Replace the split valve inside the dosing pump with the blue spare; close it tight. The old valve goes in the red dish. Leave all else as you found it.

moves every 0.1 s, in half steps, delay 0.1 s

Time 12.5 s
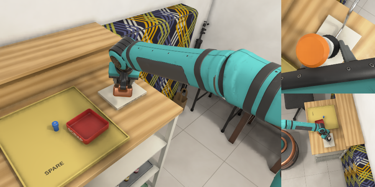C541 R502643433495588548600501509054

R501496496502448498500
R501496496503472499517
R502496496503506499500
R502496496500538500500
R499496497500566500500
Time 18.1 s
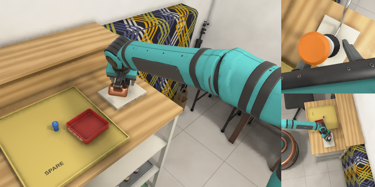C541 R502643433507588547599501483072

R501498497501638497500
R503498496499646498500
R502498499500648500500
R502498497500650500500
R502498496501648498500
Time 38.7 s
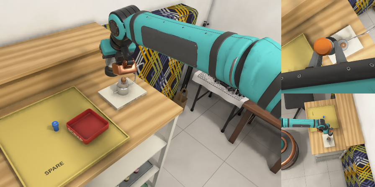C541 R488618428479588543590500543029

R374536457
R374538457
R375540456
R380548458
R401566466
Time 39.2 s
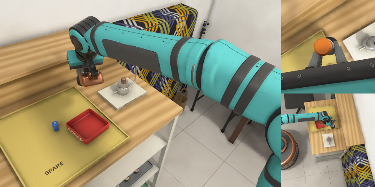C541 R462626420479588543590500543029

R430586475
R462590486
R484578492
R497556496
R501538498
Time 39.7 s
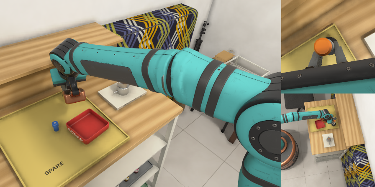C541 R450643417479588543590500543029

R501528498
R501522498
R501514498
R501506498
hold
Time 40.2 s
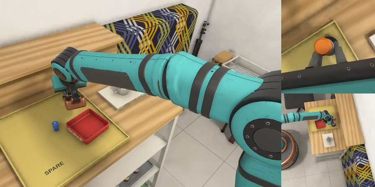C541 R450649416479588543590500544029

hold
hold
R501498498500500500521
hold
hold
hold
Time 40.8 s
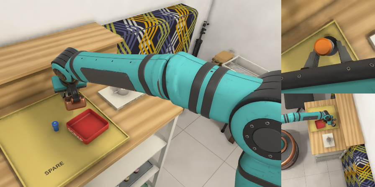C541 R450649416479588543590500544050

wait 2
R504480497
R504458495
R505426489
R508402488500500500492
R522390491496500498500
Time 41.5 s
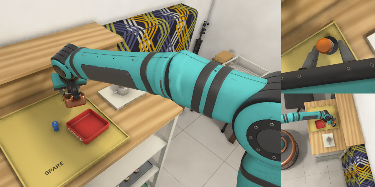C541 R450644416479588543590500544050

R541390498493502497500
R568414511486504493500
R591440524478506490500
R605472536473506487500
R611490541471506487500
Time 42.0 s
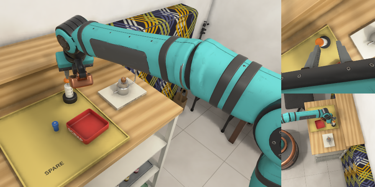C541 R460625416482591538591500542042

R613498542471506487500
R615500542471506487500
R615500541469508486500
R613502542469508487500
R609506539470508488500
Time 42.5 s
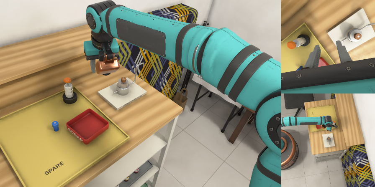C541 R482624425491598519592501538042

R602514536473506487500
R580524527480504490500
R553530518486504492500
R527524508
R514512503
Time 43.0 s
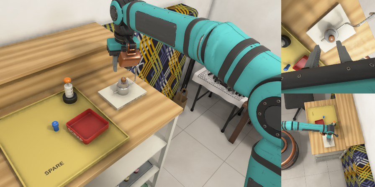C541 R501627432499600501594501535042

hold
hold
hold
R501514496
R501530496
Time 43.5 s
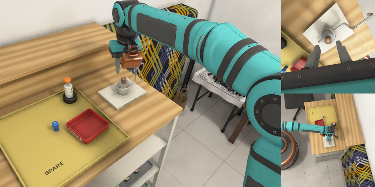C541 R502629433500600500594500534042

R501546496
R501550496
R501546496
R501538496
hold
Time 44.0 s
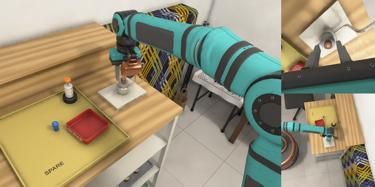C541 R502638433500600500594500534042

R499510497
hold
hold
R501498498500500500460
R501496496500500500460
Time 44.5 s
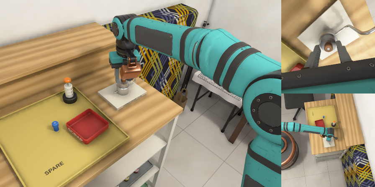C541 R502641433500600500594500534042

R501496496500500500466
hold
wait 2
R501482498
R501464496
R498436493500502500500
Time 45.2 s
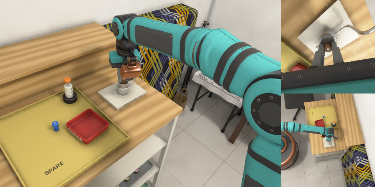C541 R502640433500600500594500534020

R493418483500506500500
R479426458500520500500
R467450431500534500500
R455482412500546500500
R449502402500550500500
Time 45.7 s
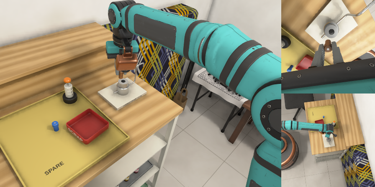C541 R499628426500600500598500522020

R450512401500552502500
R449516400500552502500
R450516400500552502500
R448516400500552500500
R449516401498550500500
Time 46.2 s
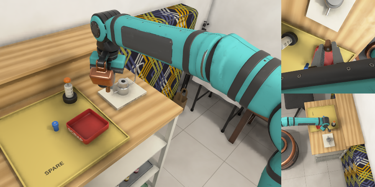C541 R488630406500600501599500485020

R449516402498550500500
R450516404499550502500
R451514407501548502500
R460512421501540502500
R469510439500530500500
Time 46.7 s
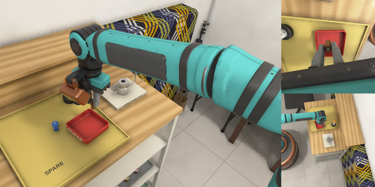C541 R478634387500600501588500452020

R483504463498518501500
R493502481498510501500
hold
hold
hold
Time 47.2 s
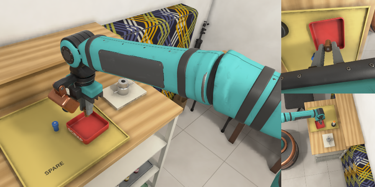C541 R474635381500600500582500442020

R502514499
R502532499
R502554499
R500564500
R502560499
R502548499
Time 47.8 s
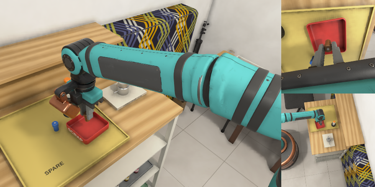C541 R474643381500600500582500442020

R502532499
R502524499
hold
hold
hold
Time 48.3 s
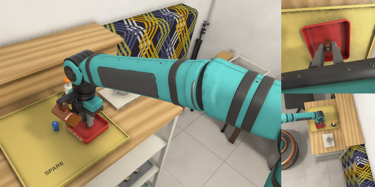C541 R474650381500600500582500442020

R502498499
hold
hold
hold
R502498499500500500521
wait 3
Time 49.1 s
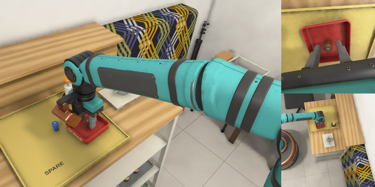C541 R475651381500600500582500442041

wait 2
R502482499
R499464498
R485440496
R465430493500502500500
R434444486500506500500
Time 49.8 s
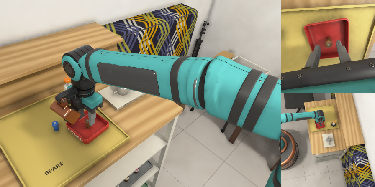C541 R473645381500600500582500442041

R406466481500510500500
R392486479500510500500
R393496480500510500500
R411498483500508500500
R433498486500506500500
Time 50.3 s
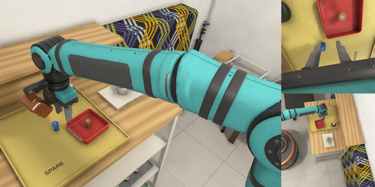C541 R455640377500600500578500437041

R461498490
hold
R496498498
hold
hold
hold
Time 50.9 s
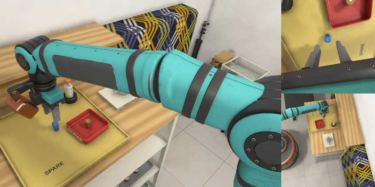C541 R448640376500600500577500436041

hold
R503496500
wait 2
R503514500
R503530503501502502500
R503548503
R503554503
R503548500500500500500
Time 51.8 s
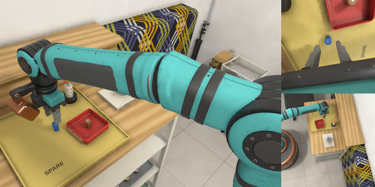C541 R448644377500600500576500436041

R502540499
R502524499
hold
hold
hold
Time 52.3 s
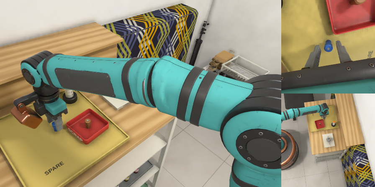C541 R448651377500600500576500436041

R502498499500500500460
hold
hold
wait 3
R502484499
R502466499
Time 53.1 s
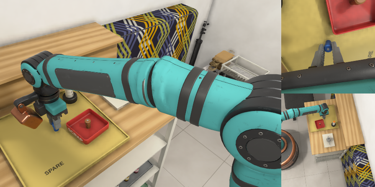C541 R448652377500600500576500436020

R503436500
R507414505
R522400520500494500500
R542402540500488500500
R565422566500480500500
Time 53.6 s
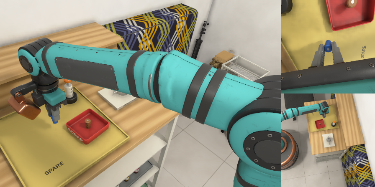C541 R449640378500600500577500436020

R581446581500476500500
R589470591500474500500
R593482594500472500500
R594486594502472499500
R595488595502472499500
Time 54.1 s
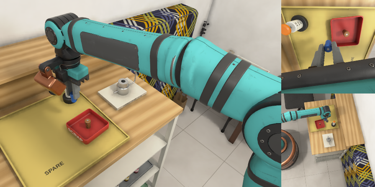C541 R464629393499600499586500449020

R594488595502472499500
R595490594502472499500
R594490594502472499500
R595490594502472499500
R594488595501472497500
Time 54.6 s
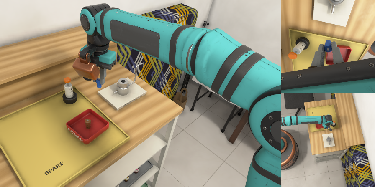C541 R483627413499600500595501468020

R592492591501474498500
R580508581501476498500
R563524564502482500500
R540538540502488500500
R519540517
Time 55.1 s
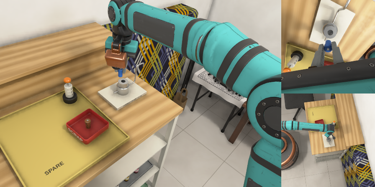C541 R500628431500600500599500485020

R506528503
hold
R500502498500500500500
hold
hold
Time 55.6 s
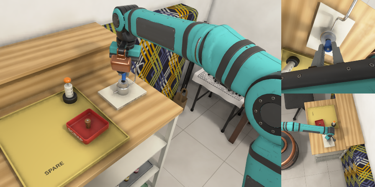C541 R502633433500600500599500487020

hold
hold
R499496494
hold
hold
hold
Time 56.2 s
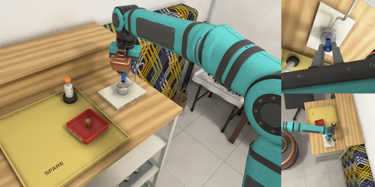C541 R502633433500600500599500487020

hold
R502498498
R500502498
R500506498
R500508498
R502510498
R502510498
R502512498
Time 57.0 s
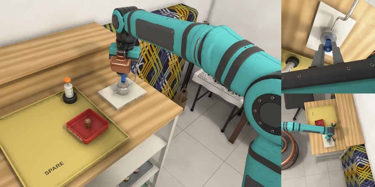C541 R502635433500600500599500487020

R500512498
R500512498
R500512498
R502512498
R502512498
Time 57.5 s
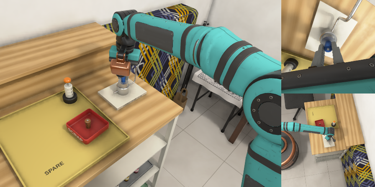C541 R502638433500600500599500487020

R502512498
R500512498
R500510498
hold
R500498498
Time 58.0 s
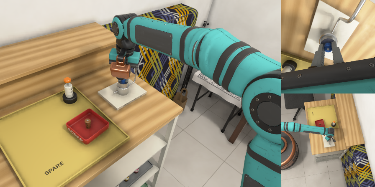C541 R502641433500600500599500487020

hold
hold
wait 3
R501498496500500500522
hold
hold
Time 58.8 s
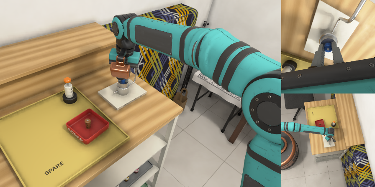C541 R502641433500600500599500487028

R500496498
hold
hold
R502478498
R499456496502498500515
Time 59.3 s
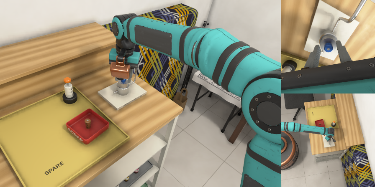C541 R502641433500600500599500487042

R485432490506494499500
R464422482510488499500
R436436473518480500500
R418458466524472500500
R405480461528468502500
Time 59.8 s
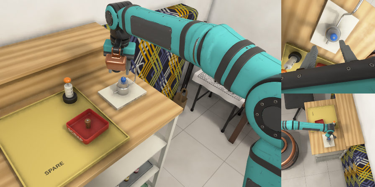C541 R496629431500600506600500495057

R399490459530466501500
R395494458532464505500
R393494457532464504500
R392494455531464508500
R394494456529466509500
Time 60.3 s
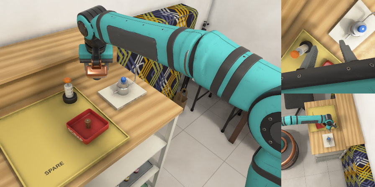C541 R475627423495596527598500519057

R397496457528466510500
R401496459526468511500
R419500465522472509500
R440504473516480508500
R463504484511488505500
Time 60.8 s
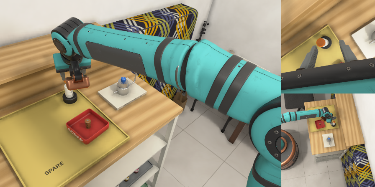C541 R455627415482589541591500540057

R484502493
hold
hold
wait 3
R502498501
hold
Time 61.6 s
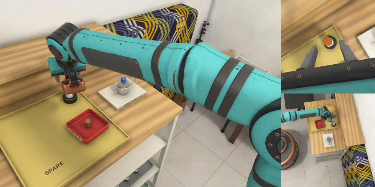C541 R451628414479588544590500544057

hold
hold
R499514502
R497532505
R496560509
R495578511
